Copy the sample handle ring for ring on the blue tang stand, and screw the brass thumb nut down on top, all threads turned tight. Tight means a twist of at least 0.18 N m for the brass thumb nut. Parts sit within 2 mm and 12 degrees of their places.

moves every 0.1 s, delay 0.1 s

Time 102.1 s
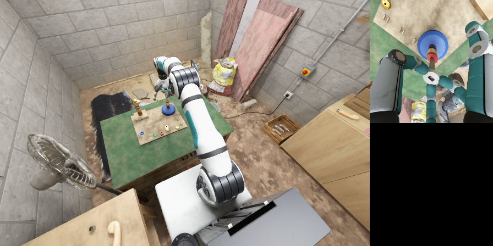C553 R464675444502600499479502598026t500479632i589471645m512517632r487517632l410471645e498580354

R501511500
R501513499
R501521499
R501526499t500503498m498499499r502498498
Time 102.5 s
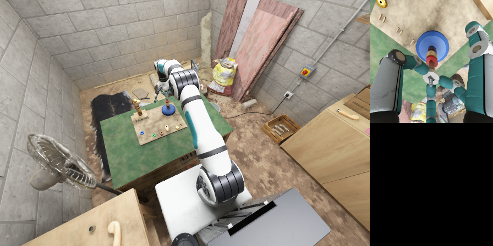C553 R464680444502600499479502598026t500479632i589471645m512517632r487517632l410471645e497583355

R501523499t500501499m499499499r501499499
R501516499t500499500m500501500r500501500
R501507499
Rt500499500m501501500r499501500
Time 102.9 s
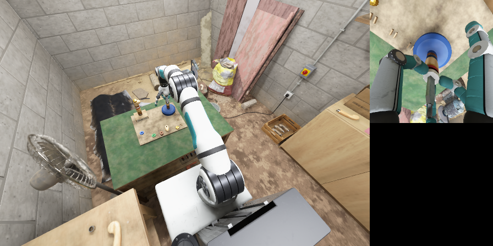C553 R464690444502600499479502598027t500478632i589471645m513518632r487518632l410471645e497588357

Rt500499500r499501500
Rt500497500m502503500r498503500
Rt500494500i508497496m503505500r497505500l492498496
Ri513496492l487496492
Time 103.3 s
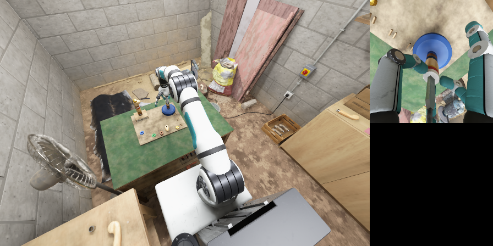C553 R464691444502600499479501598031t500476632i589471645m514519632r486519632l410471645e497588357

Ri517495489l487496492
R502497499t500499500i515495489m501500500r500501500l489496492
R502486499i511496492l489496491
R501472499t500501500i507497494l491497492
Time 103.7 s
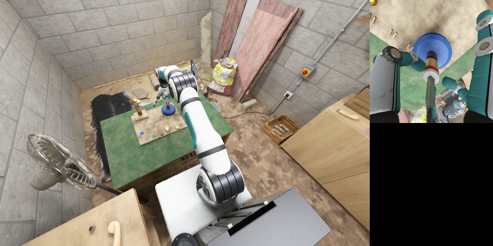C553 R464691444502600499479501598041t500471632i605466636m516523632r483523632l397467638e497588357

R500458498l493498494
R500452494i502499498
R498464477500498500500
R495484460500496500500i501500499
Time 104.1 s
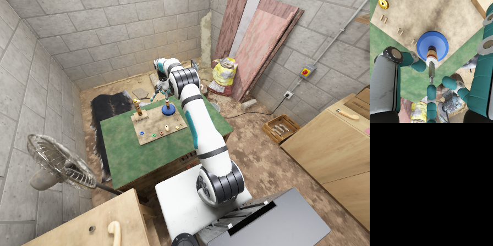C553 R463675443502600499479501598040t500472632i612463630m517522632r484523632l388464630e498579353

R494504452500496501500m500500501
R493518451500495501500
R494526454499495500500
R494529456499495500500
